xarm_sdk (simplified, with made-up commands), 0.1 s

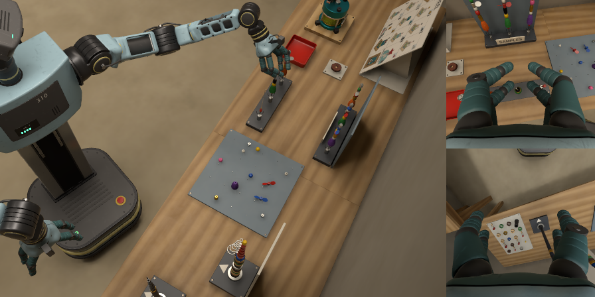R 499 -172 1132, 0 0 -100, 0 100 0, 112, tips 19 -66 131, 19 66 131, -19 66 131, -19 -66 131. L 419 737 1013, 70 12 -71, 16 -99 0, 22, tips 19 19 131, 19 -19 131, -19 -19 131, -19 19 131. Base. Camera 966 -86 2239, -32 34 -88, 66 75 5
right.set_servo_cartesian([499.4, -171.9, 1131.6, -179.9, -0.1, 180.0])
right.set_gripper_position(850)
right.move_thumb(18.6, -65.8, 131.2)
right.move_index(18.6, 65.7, 131.2)
right.move_middle(-18.6, 65.7, 131.2)
right.move_ring(-18.6, -65.7, 131.2)
left.set_servo_cartesian([418.6, 736.7, 1012.9, -179.6, -45.1, 8.9])
left.set_gripper_position(165)
left.move_thumb(18.6, 18.9, 130.9)
left.move_index(18.6, -18.9, 130.8)
left.move_middle(-18.6, -19.1, 131.2)
left.move_ring(-18.6, 19.2, 131.5)
base.move(0.0, 0.0, 0.0)

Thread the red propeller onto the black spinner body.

right.set_servo_cartesian([499.5, -172.0, 1131.6, -180.0, -0.1, 180.0])
left.set_servo_cartesian([456.9, 699.4, 1030.5, -180.0, -45.6, 15.1])
left.set_gripper_position(162)
left.move_thumb(18.6, 19.3, 131.0)
left.move_index(18.6, -19.2, 130.8)
left.move_middle(-18.6, -19.5, 131.2)
left.move_ring(-18.6, 19.6, 131.5)
